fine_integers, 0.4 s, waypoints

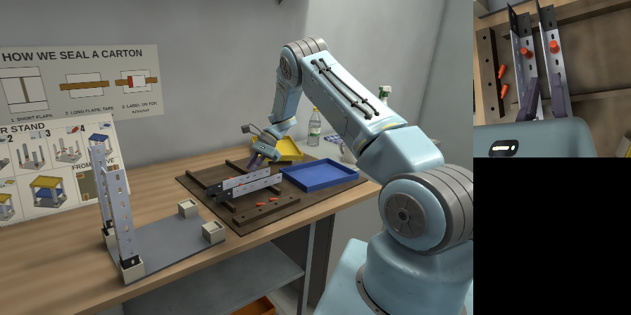R 556 -287 84, 27 65 -71, 93 -38 0, 20. Base. Camera 90 480 480, 52 -77 -38, -83 -56 -1
55637,-28667,8365,-21269,-14340,-8833,1957,0,0,0

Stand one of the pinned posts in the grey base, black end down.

55072,-28373,5070,-21276,-14335,-8804,1957,0,1,-4
